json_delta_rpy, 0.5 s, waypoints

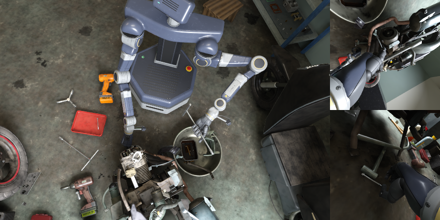R 556 -114 43, 0 0 -100, 100 6 0, 7, tips 17 30 106, 18 62 108, 7 44 74, -10 40 66, -21 39 60. L 529 265 509, 85 -46 26, -21 15 97, 0, tips 54 -100 78, 23 -47 56, 5 -45 53, -12 -42 47, -29 -42 44. Base. Camera 883 43 1641, -38 2 -92, -21 97 11

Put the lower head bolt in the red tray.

{"right": {"position": {"x": -0.3, "y": 1.0, "z": -15.9}, "grip": 0.09, "thumb": {"thumb_x": 0.1, "thumb_y": 0.4, "thumb_z": -0.3}, "index": {"index_x": -0.7, "index_y": 2.0, "index_z": 0.6}, "middle": {"middle_x": 0.4, "middle_y": 0.1, "middle_z": 0.1}, "ring": {"ring_x": -0.2, "ring_y": 0.0, "ring_z": 0.5}, "little": {"little_x": 0.4, "little_y": 0.0, "little_z": 0.1}}, "left": {"position": {"x": 0.0, "y": 0.0, "z": 0.3}, "rotation": {"roll": 0.0, "pitch": 0.4, "yaw": 0.0}, "thumb": {"thumb_x": -0.2, "thumb_y": 0.3, "thumb_z": 0.3}, "index": {"index_x": -0.5, "index_y": -2.2, "index_z": -1.5}, "middle": {"middle_x": 0.0, "middle_y": -3.0, "middle_z": -1.0}, "ring": {"ring_x": -0.3, "ring_y": -2.5, "ring_z": -0.7}, "little": {"little_x": -0.3, "little_y": -1.5, "little_z": -1.3}}, "base": {"forward": -0.1, "left": 0.1, "turn_left": 0.0}}
